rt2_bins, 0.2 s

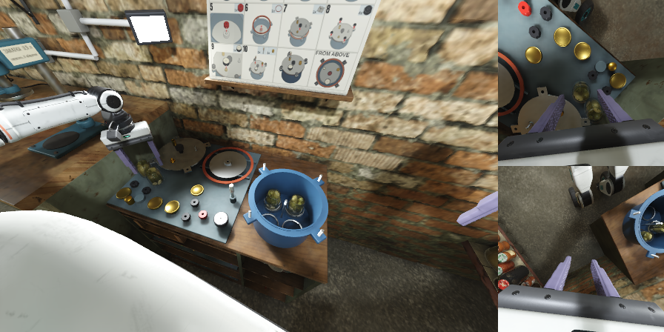R 421 -291 287, 0 0 -100, 51 86 0, 50. L 380 574 109, 0 -1 -100, -81 59 0, 80. Base. Head 25 46. Camera 143 34 567, 63 29 -72, 42 -91 0

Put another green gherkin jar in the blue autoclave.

0 128 128 128 128 128 128 156 128 128 127 128 128 128 95 128 128 128 128 128
